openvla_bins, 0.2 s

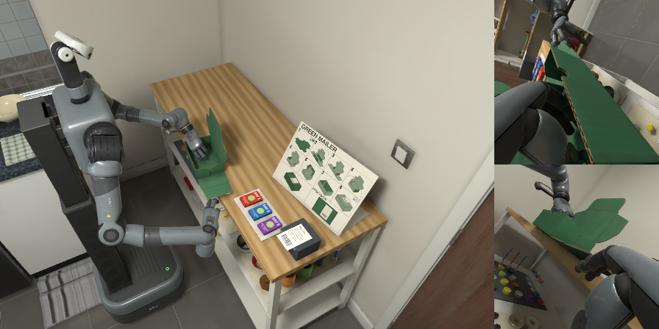R -159 224 1612, 7 5 100, 8 -100 4, 96, tips 17 -13 122, 29 106 123, 6 107 124, -13 40 66. L -224 -49 1781, 41 54 74, -37 -64 67, 30, tips 16 -23 123, 26 -70 124, 6 -71 124, -13 -40 67. Base. Camera 2113, 0 -70 -71

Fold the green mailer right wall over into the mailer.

127 110 125 132 126 122 255 128 130 128 128 127 128 128 127 128 128 128 128 128 128 128 128 128 128 97 128 128 128 128 128 128 128 128 128 128 128 128 128 128 128
